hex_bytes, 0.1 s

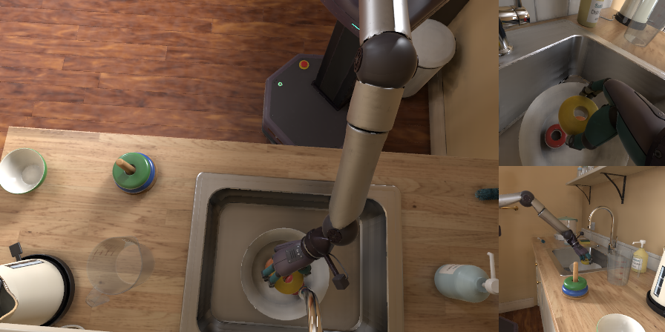R 94 986 -53, 6 93 -36, -98 -1 -20, 75, tips 15 4 124, 24 93 126, 6 93 125, -10 43 56, -22 42 51. Camera 1125, -1 97 24, 100 1 0

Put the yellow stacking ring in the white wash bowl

8007FE811800800800612800800800800800800800800800800800800800800800
